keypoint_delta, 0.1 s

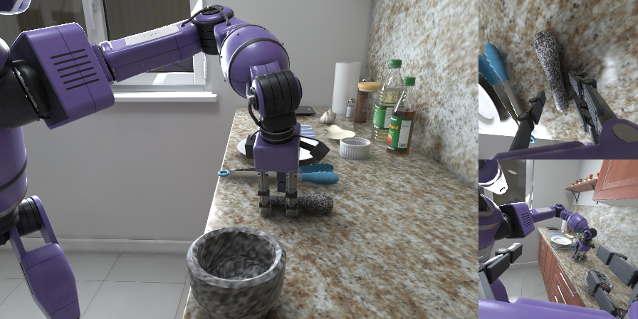R -313 56 306, 45 7 89, 89 4 -45, 128. L 85 325 645, 10 94 34, -20 35 -91, 54. Camera 1268, 0 35 94, 100 1 0

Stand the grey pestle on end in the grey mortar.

R500500500 L500504500509486539491514466
